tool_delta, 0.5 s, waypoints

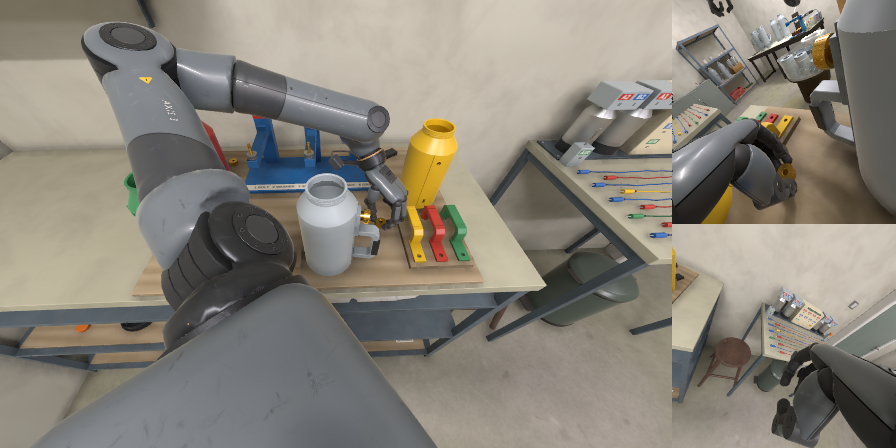R 637 139 -34, 0 100 -1, 48 0 87, 7, tips 17 30 107, 25 63 109, 6 44 75, -13 40 66. L 110 428 374, -8 99 -11, -84 0 54, 18, tips 16 -30 123, 25 -64 124, 6 -64 124, -14 -43 56. Base. Head 53 50. Camera 476, 0 76 64, 100 0 0

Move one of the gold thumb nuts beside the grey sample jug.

R500500500500500500499t501499500i500501500m500500500r500500500 L500500508500500500485t502491498i500504499m500505498r500500500 B500500500
